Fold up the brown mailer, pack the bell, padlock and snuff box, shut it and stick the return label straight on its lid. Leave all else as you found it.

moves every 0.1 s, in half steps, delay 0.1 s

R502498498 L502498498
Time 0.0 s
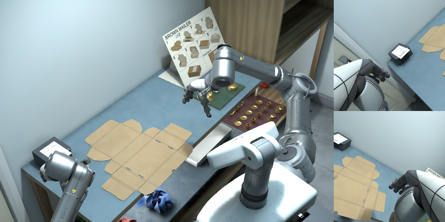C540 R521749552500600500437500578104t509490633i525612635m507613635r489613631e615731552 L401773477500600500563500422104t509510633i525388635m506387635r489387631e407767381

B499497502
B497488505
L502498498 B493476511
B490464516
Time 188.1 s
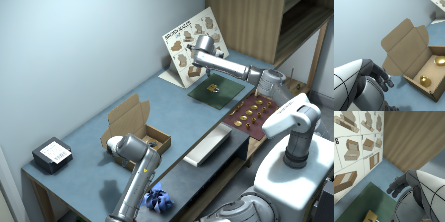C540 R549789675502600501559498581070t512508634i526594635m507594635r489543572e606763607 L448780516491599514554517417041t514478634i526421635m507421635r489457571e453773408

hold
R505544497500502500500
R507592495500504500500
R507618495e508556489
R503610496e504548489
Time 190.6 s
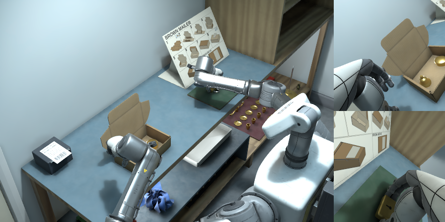C540 R550816675501600502561498579044t514520634i526580635m507581635r489544569e608775604 L448780516491599514554517417041t514478634i526421635m507421635r489457571e453774408

R501474496t502526494i499486497m499486496r500500497
R501486496t502526494r500500497
Rt502527494r500500497
Rt502527494r500501497
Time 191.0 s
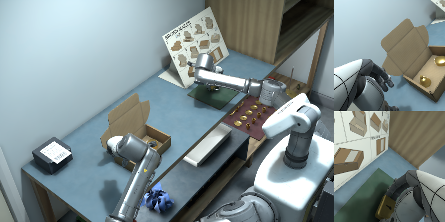C540 R550813675501600502561498579044t513519634i526580635m507580635r489544565e608774605 L448780516491599514554517417041t514478634i526421635m507421635r489457571e453774408

Rt502527494r500501497
Rt502527494r500501497
Rt502527494r500501498
R503494496t502527494
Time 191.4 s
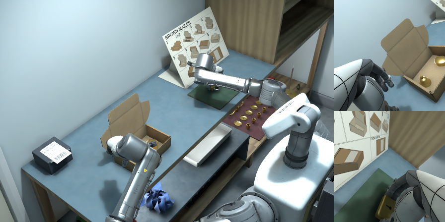C540 R550813675501600502561498579044t513519634i526580635m507580635r489545561e608774605 L448780516491599514554517417041t514478634i526421635m507421635r489457571e453774408

Rt502527494r500502499
Rt502527494
Rt502527494
Rt502527494m500487497
R499474494500490500500t502527494
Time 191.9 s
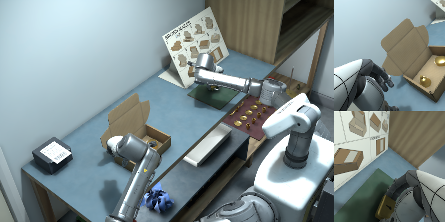C540 R550813675501600502561498579044t513519634i526580635m507580635r489547560e609774605 L448780516491599514554517417041t514478634i526421635m507421635r489457571e453774408

R495436485500476500500t502527494
R485416467500464500500t502527494m499487496
R471426446500462500500t502527494e521474508
R456452429500464500500t502527494e510486504
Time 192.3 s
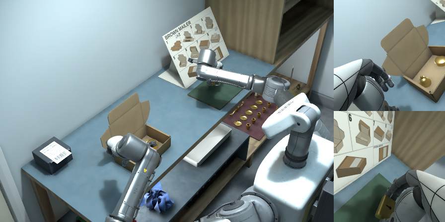C540 R547801670501600502545498589044t513519634i526580635m507580636r489547560e614769606 L449780516491599514554517417041t514478634i526421635m507421635r489457571e453773408

R443472417498466500500t502527494e496498499
R437486408498466500500t502527494e484508497
R435488405498468500500t502527494e476510496
R436488403498468500500t501527494e468508496
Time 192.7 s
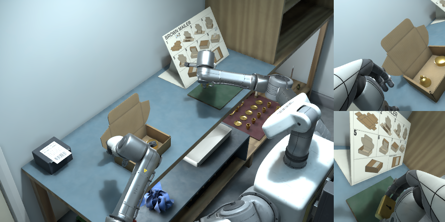C540 R536796653500600503522497597044t513519634i526580635m507580636r489547560e613770606 L448780516491599514554517417041t514478634i526421635m507421635r489457571e453773408

R435486405498468500500t501527494m500487496e464506496
R435488405498466500500t501527494e468494498
R435488405498466500500t501527494e471478501
R437488406498468500500t501527494e471464503
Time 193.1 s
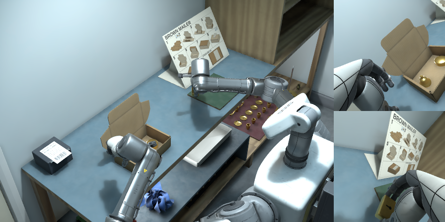C540 R522794634500600503499497600044t513519634i526580635m507580636r489547560e608768606 L448780516491599514554517417041t514478634i526421635m507421635r489457571e453773408

R437488406498468502500t501527494e462472499
R437488406498468502500t501527494e452490494
R435488405498468500500t501527494e447498491
R435490405498468500500t502527494
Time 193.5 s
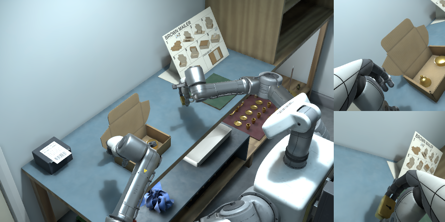C540 R509792615500600502476498597044t513519634i526580635m507580636r489547560e599765605 L448780516491599514554517417041t514478634i526421635m507421635r489457571e453774408

R435492407500468500500t502527494
R435496409500468502500t502527494i498487498
R432500411498470502500t502527494
R432506413498472500500t502527494e435502474
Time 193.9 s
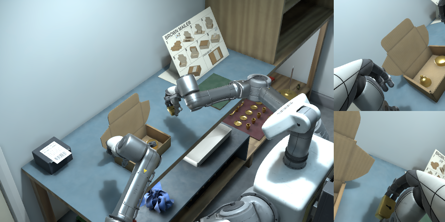C540 R495791596499600502454498589044t513519634i526580635m507580636r489547560e586766601 L448780516491599514554517418041t514478634i526421635m507421635r489457571e453774408

R432508413500472500500t502527494
R432506413500470502500t502527494
R432506413500470502500t502527494
R434506415500472502500t502527494
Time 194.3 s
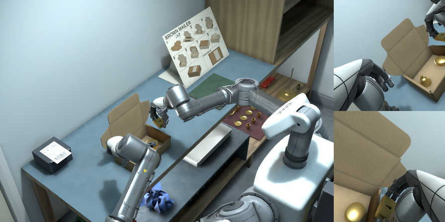C540 R480793578499600502437498578044t513519634i526580636m507580636r489547560e572767595 L448780516491599514554517418041t514478634i526421635m507421635r489457571e453773408

R432506415500472502500t502527494e438498461
R438522424500474502500t502527494e448506462
R451548441500480502500t502527494e465524467
R471578467498488502500t502527494e483554471
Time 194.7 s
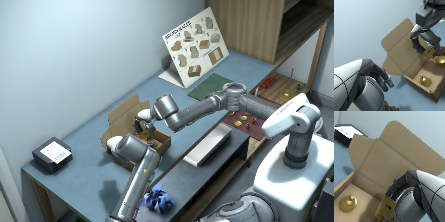C540 R466797561499600502423498564044t513519634i526580636m507580636r489547560e561768587 L448780516491599514554517418041t514478634i526421635m507421635r489457571e453773408

R488596490t502527494
R498590502500498502500t501527494
R503560505t501527494
R504530503t501514498i499493499m500493498
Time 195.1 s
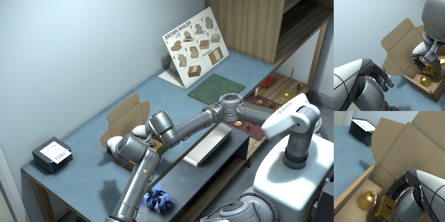C540 R462815559499600501421499561044t513520634i525580636m507580636r489547560e562779584 L448780516491599514554517418041t514478634i526421635m507421635r489457571e453773408

R504510501t500500499i500499500m500499500
Rt500499500i500501500m500501500
Ri500501500
Rt500501500i500501500m500501500
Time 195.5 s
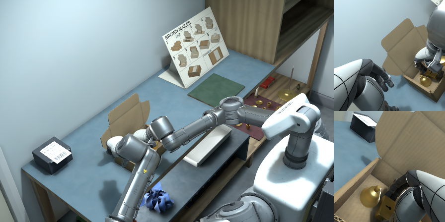C540 R463818559499600502421498561048t513517634i526581636m507581636r489547560e563780583 L448780516491599514554517418041t514478634i526421635m507421635r489457571e453773408

Rt500501500i500501500m500501500
Rt499496500i500505500m500505500r500500501
Rt499493500i500508500m500508500r500498505
Rr500499505
Rt500498500r500499506
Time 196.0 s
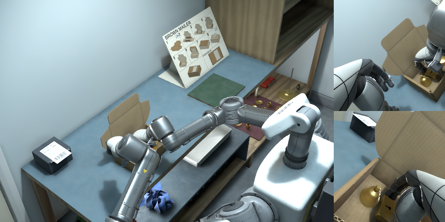C540 R463818559499600501421498561061t512511634i526588636m507589636r489545564e563780583 L448780516491599514554517418041t514478634i526421635m507421635r489457571e453774408

Rt500501500r500499505
Rr500498505
hold
Rr500499502
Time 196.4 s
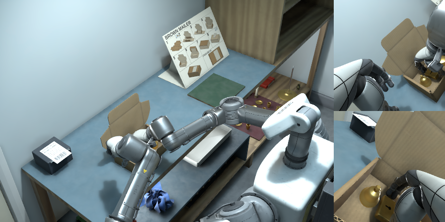C540 R463818559499600501421498561061t512512634i526589636m507590636r489543571e563780583 L448780516491599514554517418041t514478634i526421635m507421635r489457571e453774408

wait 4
R504500503
hold
hold
hold
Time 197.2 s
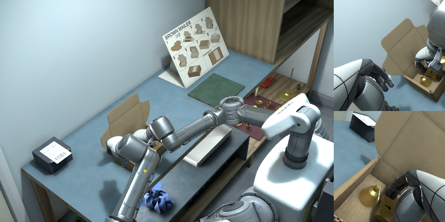C540 R463818559499600501421498561061t512512634i526589636m507590636r489543571e563780584 L448780516491599514554517418041t514478634i526421635m507421635r489457571e453773408

R504452499 L489498506507502485500
R504406499 L474500512513502472500
R505380497e480436509 L465502514514502464500
R503382496t500502500i500499500m499498500e481434507 L465504514515504462500
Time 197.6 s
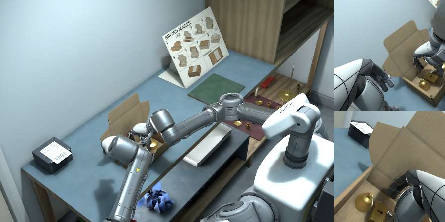C540 R463806559498600501421498561061t512512634i526589636m507590636r489543571e562776584 L445780518504598520555514418041t514478634i526421635m507421635r489457571e454775407

R498382500m499498499e477430502 L467504516517504462500
R496386499t501510500i500496500m500495499r500500499e474434496 L467504516516502464500
R492384497t500502500i500498500m500497500r500500501e473430491 L467502515516502464500
R492384497t501504500i500495500m500495500e472428487 L467504515516502464500
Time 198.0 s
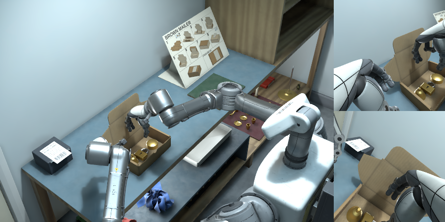C540 R462779558499600501421498561052t513518634i526587636m507586635r489543571e556759585 L438781522534589531556507417041t514478634i526421635m507421635r489457571e455779408

R492384497t500503500i500495500m500495500r500500501e476428486 L467506515516502464500
R488388500i500495500m500495500e473430481 L467506516516502464500
R467408516498500498500t501504500i500495500e469434470 L469506517516502464500
R441430536497502495500t500506499i500496499m500497499r500500499e463438459 L469506517514502464500
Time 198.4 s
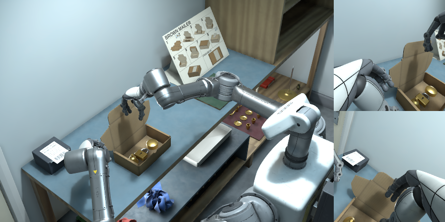C540 R457757559500600501421499561043t514521634i526581636m507580635r489543572e551744581 L431782525556573539555502417041t514478634i526421635m507421635r489457571e456782413

R424460554495502493500t500501500i500498500m500499500 L469508517514502466500
R419492557493500493500t500502500i500498500m500498500 L466508520514502466500
R446540541t501511498i499493499m500494499r500500498 L453504536510502475500
R478578519t500502500i500497500m500498500r500500501 L442502555506500487500
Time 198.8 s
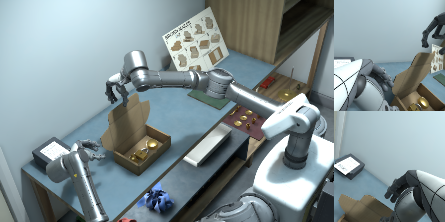C540 R442755568506600496421507561034t515526634i525576635m507577635r489543570e542736570 L423784530573553544553497415041t514478634i526421635m507421635r489457571e456783423

R501566508t500502500i500496500m500496500r500500501 L442498575
Rt500500501i501497500m500497501 L456498588500500500500
Ri500495500 L503498590
Rt500503500i500496500m500496500 L547500581
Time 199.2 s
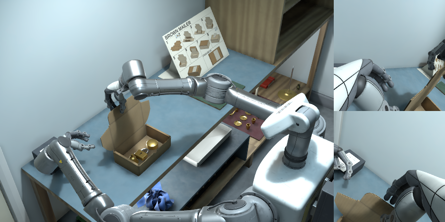C540 R442764570504600497421506561027t515529634i526572635m507573635r489543571e543742572 L414784545575550544552496415041t514478634i526421635m507421635r489457571e455775442

R503498496t501503500i500496500m500495500 L544500550
R505498497t501503500i500495500m500495500 L521498520
R511498494502500502500t500503500m500495500
R518500491505500507500t500503500i500495500m500495500
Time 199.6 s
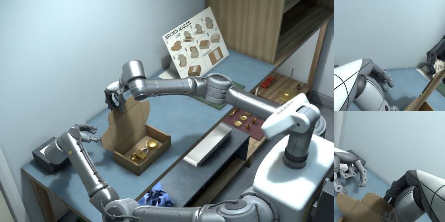C540 R442764569504600497421505561017t516533634i526566635m507567635r489543571e544743573 L420784554574551544553496415041t514478634i526421635m507421635r489457571e457775448

R516508493t500503500i500495500m500495500 L504496499
R509518495t501503500i500495500m500495500
R504514499t501503500i500495500m500495500
Rt501503500i500495500m500495500
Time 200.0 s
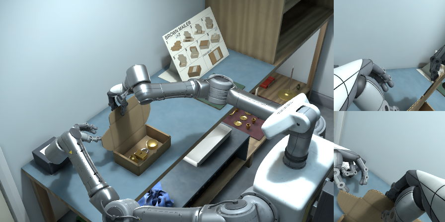C540 R444766568501600499421502561008t516536634i526560636m507561635r489543571e545746575 L420784554574551544553497415041t514478634i526421635m507421635r489457571e457776448

R504500501t501503501i500494500m500495500
Rt501503501m500496500
R504498501t501504501
Rt501505499i499497499m500498499
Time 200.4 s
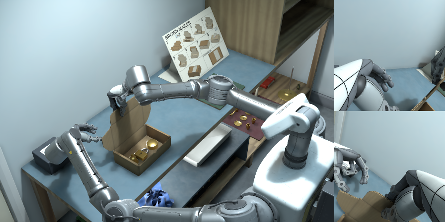C540 R444766568501600499421502561001t516539635i526556636m507556636r489543571e545746575 L420784554574551544553497415041t514478634i526421635m507421635r489457571e457776448

Rt502517494i497491497m499493496r500500498 L506498501
Rt503527487i496486493m499487492r500500497 L506498503
Rt504532485i495483492m499485491r500500497
Rt503531485r500500497
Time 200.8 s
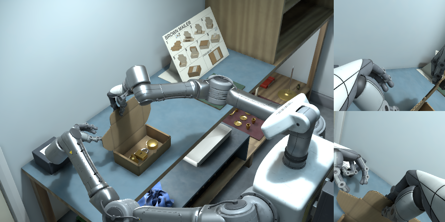C540 R444767568501600499421502561000t517541634i527554635m508555635r489543569e545746575 L420784555574551544553497415041t514478634i526421635m507421635r489457571e457776449

Rt504532485i493483493m497485492r500500497 L504496499
Rt504532484i492485493r500500497
R504500499t504533484r500500497
R504508501t504533484m500487492r500501497
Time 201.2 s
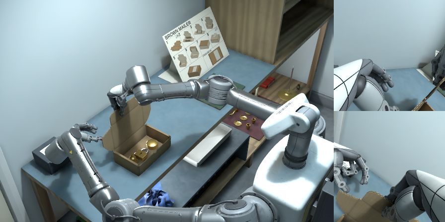C540 R444767568501600499421502561000t517540634i527552635m506553634r489543565e545746575 L420784555574551544553497415041t514478634i526421635m507421635r489457571e457776448

R504514501t504534485m499488493r500501497e500502502
R504520501t504534485e500504502
R502524500t504534484r500501498e498510500
Rt504534485m497489494e496514497
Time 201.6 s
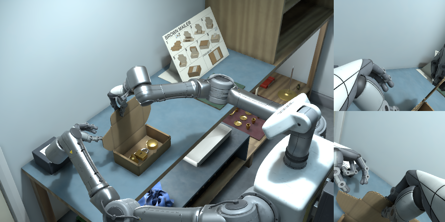C540 R444767568501600499421501561000t517539634i526552635m509552634r489545562e546745575 L421784554574551544553497415041t514478634i526421635m507421635r489457571e457775449

Rt504534485m497488493r500501499
Rt504534485r500502499
Rt504534485
Rt504534485 L511498496
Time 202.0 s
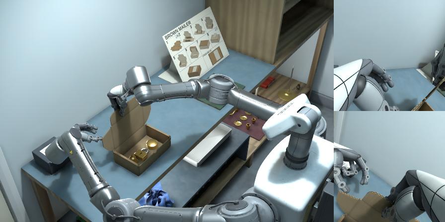C540 R444767568501600499421501561000t517539635i526552635m504552634r489547560e546746575 L421784554574551544553497415041t514478634i526421635m507421635r489457571e457776449

Rt504534485 L525496486502502498500
Rt504534485 L536496480504506499500
Rt504534485 L542498481504508499500
Rt504534485 L544498490502508498500
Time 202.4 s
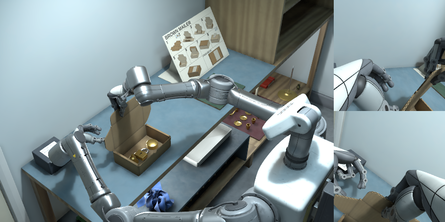C540 R444767568501600499421501561000t517539635i526551635m504552634r489547560e546746575 L427783551575550543551499414038t514475634i526421635m507421635r489457571e458781443

Rt504534485m501488493 L549498498500508500500
R504522503t504534485 L549498509498508500500t499505501
Rt504534485 L546500518498502500500t499506501e504506501
Rt504534485 L536500525501494496500t500501500i500502500m500502500
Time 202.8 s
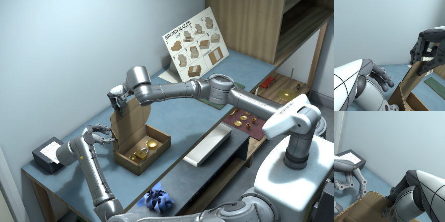C540 R444767568501600499421501561000t517539635i526551635m508552634r489547560e546745575 L436783552577550540547498412040t514477634i526421635m507421635r489457571e458784440

Rt504534485 L523498520505486495500t500496499i500501500m500501500
Rt504534485 L514498513505480493500t501487498i499504499m500504499r500500499
Rt504534485 L510498510506478491500t501486498i499504499m500504499r500500497
Rt504534485 L508498512506476491500t500493499i500501500m500501500r500500497
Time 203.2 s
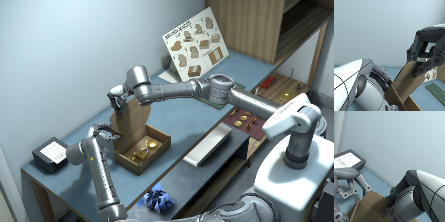C540 R444767568501600499421501561000t517539635i526551635m508552634r489547560e546745575 L439783555573545551557498418032t515472634i525425634m507425634r489457570e460790437

Rt504534485 L506500513503474494500t500495499i500501500m500501500r500499497
Rt504534485 L502500511502474498500t500496499
Rt504534485 L503500509502476500500t500496499i500501500m500501500
Rt504534485 L503500509502480498500t500496499
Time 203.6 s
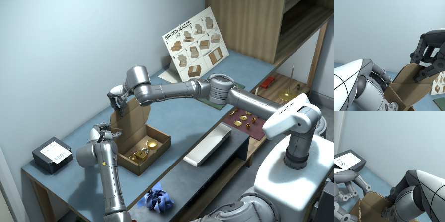C540 R444767568501600499421501561000t517539635i526551635m508552634r489547560e546745575 L440783557566543562569498428029t515471633i525425634m507426634r489456567e462794434

Rt504534485 L503500509503482496500t500496499i500501500
Rt504534485 L503500509503486496500t500496500m500501500
Rt504534485 Lt500496500
Rt504534485 L501500504t500496500r500500501
